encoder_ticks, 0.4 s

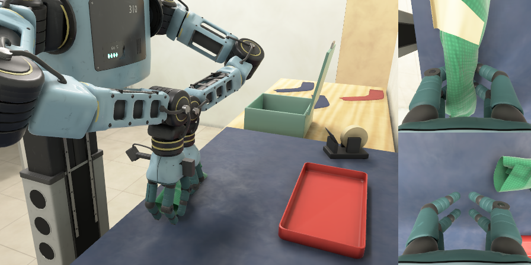R joints 76 52 -106 131 65 -77 -7, 312 -146 80, 0 0 -100, -2 100 0, 13, tips 19 -15 131, 19 15 131, -19 15 131, -19 -15 131. L joints 65 22 -108 119 55 -78 -64, 258 17 24, 0 -2 -100, 98 20 0, 0, tips 18 12 129, 19 -3 126, -19 -7 129, -19 8 129. Torso joints 810. Base. Camera 623 -688 485, -39 85 -35, 91 42 1
2909,2635,847,3543,2787,1177,1970,13,19,-15,131,19,15,131,-19,15,131,-19,-15,131,2784,2298,818,3401,2675,1156,1315,0,18,12,129,19,-3,126,-19,-7,129,-19,8,129,810,0,0,2048

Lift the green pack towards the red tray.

2908,2635,847,3543,2787,1177,1970,14,19,-15,131,19,14,131,-19,15,131,-19,-16,131,2849,2330,887,3444,2776,1103,1279,0,18,-5,121,19,16,115,-19,17,114,-19,-17,114,810,0,0,2048
